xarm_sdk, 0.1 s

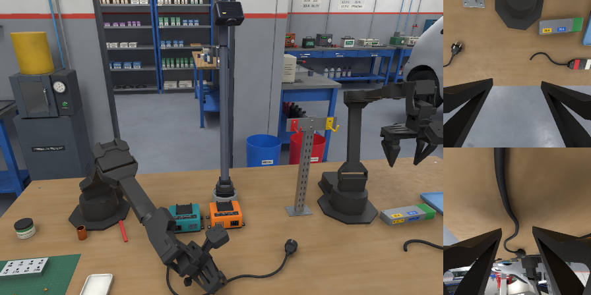R 407 -30 34, -32 57 -76, -88 -47 3, 42. L 301 472 321, 0 5 -100, -5 100 5, 66. Camera 1010 -51 695, -91 3 -41, 4 100 0
right.set_servo_cartesian([406.9, -30.1, 34.5, 178.1, 40.9, -63.5])
right.set_gripper_position(539)
left.set_servo_cartesian([301.5, 472.4, 320.9, 177.3, 0.2, -176.9])
left.set_gripper_position(850)

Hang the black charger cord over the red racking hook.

right.set_servo_cartesian([406.8, -29.5, 32.7, 178.1, 41.5, -63.2])
right.set_gripper_position(435)
left.set_servo_cartesian([301.4, 472.4, 321.0, 177.3, 0.3, -176.9])
